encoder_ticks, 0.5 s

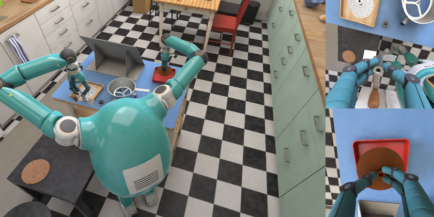R joints 87 94 -73 89 102 -84 -129, 475 -478 85, 1 0 -100, -81 58 -1, 9, tips 0 -13 145, 12 13 146, -12 13 147. L joints 121 67 -70 123 -61 93 -40, 339 121 218, -1 0 -100, -58 -82 0, 8, tips 0 13 144, 12 -10 145, -12 -14 146. Torso joints 453. Base. Camera -565 132 1031, 56 -33 -76, -47 -88 3
3033,3113,1221,3060,3203,1092,581,9,0,-13,145,12,13,146,-12,13,147,3424,2811,1250,3452,1359,3110,1592,8,0,13,144,12,-10,145,-12,-14,146,453,0,0,2048

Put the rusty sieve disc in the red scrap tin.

2970,3094,1207,3072,3181,1171,593,0,0,-1,139,12,4,142,-12,1,142,3424,2811,1251,3452,1360,3111,1593,0,0,-4,136,12,-1,141,-12,6,137,453,0,0,2048
